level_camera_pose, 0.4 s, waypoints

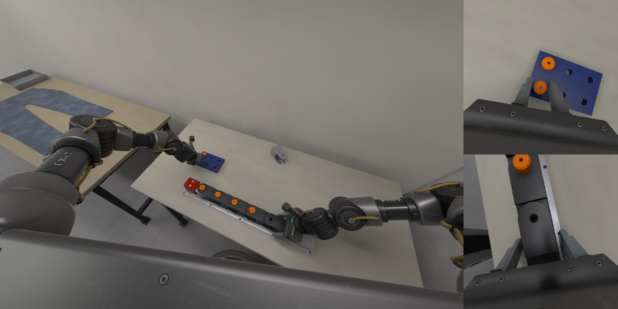R 201 710 171, -40 90 19, 42 0 91, 74. L -184 714 522, 14 88 45, 95 0 -30, 33. Base. Camera 746, 0 79 62, 100 0 0
R550678293460590519542500591074 L454678381514588545595500470033 B500500500

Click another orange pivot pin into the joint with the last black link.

R550677293 L454678381514588545595500470013
